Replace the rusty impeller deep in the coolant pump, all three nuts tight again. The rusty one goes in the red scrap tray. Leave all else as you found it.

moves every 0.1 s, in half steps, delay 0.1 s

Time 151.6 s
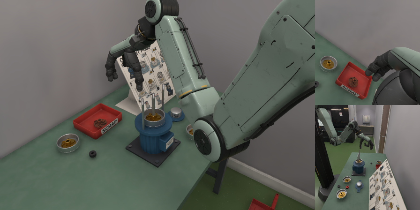C536 R470599416499600496419502559091t520503649i531613651m508613650r487548579e532590344

R402518498i500500499m500501500
R402526498
R405532499
R409538501502500503500
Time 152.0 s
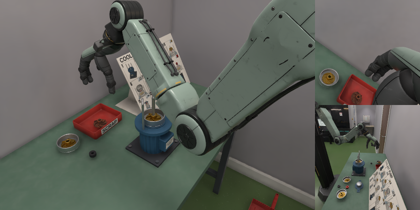C536 R451603416500600497419502559095t519500649i531613650m508614650r487548580e524588345

R413546500504500502500
R418554499
R426566500
R434574501
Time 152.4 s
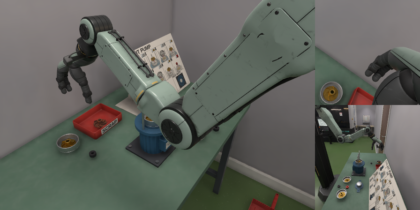C536 R429615416500600498419502559095t520499649i531613650m508614650r487548580e514583347

R443582499
R454586500504500502500
R467590500
R477590500
